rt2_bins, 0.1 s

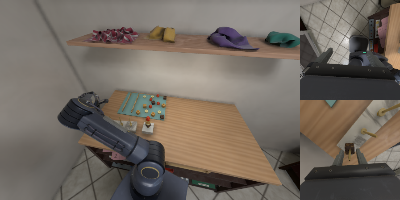R 569 -337 920, 0 0 -100, -93 37 0, 40. L 370 246 1285, 0 0 -100, 0 -100 0, 110. Base. Head -64 43. Camera 9 -74 1576, 32 -65 -69, -90 -44 0

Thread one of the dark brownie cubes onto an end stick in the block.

0 128 128 129 128 128 128 225 128 128 128 128 128 128 0 128 128 128 128 128
